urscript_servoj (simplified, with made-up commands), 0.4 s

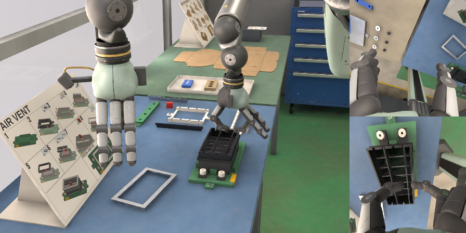R joints 88 38 -120 124 -64 -19 -8, 364 -172 100, 0 1 -100, -100 0 0, 13, tips 0 -16 129, 23 102 129, 0 14 130, -23 101 131. L joints -36 128 27 111 -66 23 -114, 479 392 325, -1 1 -100, 34 -94 -1, 126, tips 0 76 145, 23 -74 147, 0 -74 147, -23 -74 147. Torso joints 896. Base. Camera 165 1088 679, 26 -88 -38, -96 -28 -2
right: servoj([1.5324, 0.6709, -2.0941, 2.1696, -1.1105, -0.3289, -0.1446])
right: rq_move(229)
right: set_thumb([0.000, -0.016, 0.129])
right: set_index([0.023, 0.102, 0.129])
right: set_middle([0.000, 0.014, 0.130])
right: set_ring([-0.023, 0.101, 0.131])
left: servoj([-0.6229, 2.2351, 0.4790, 1.9323, -1.1461, 0.3977, -1.9918])
left: rq_move(0)
left: set_thumb([0.000, 0.076, 0.145])
left: set_index([0.023, -0.074, 0.147])
left: set_middle([0.000, -0.074, 0.147])
left: set_ring([-0.023, -0.074, 0.147])
set_torso([0.896])
set_base([0.000, 0.000, 0.0000])

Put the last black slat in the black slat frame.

right: servoj([1.5314, 0.6879, -2.0973, 2.1621, -1.1000, -0.3249, -0.1712])
right: rq_move(228)
right: set_index([0.023, 0.102, 0.130])
right: set_middle([0.000, 0.015, 0.131])
right: set_ring([-0.023, 0.103, 0.129])
left: servoj([-0.6350, 2.2532, 0.4912, 1.9302, -1.1428, 0.4022, -1.9755])
set_base([0.020, -0.044, 0.0002])
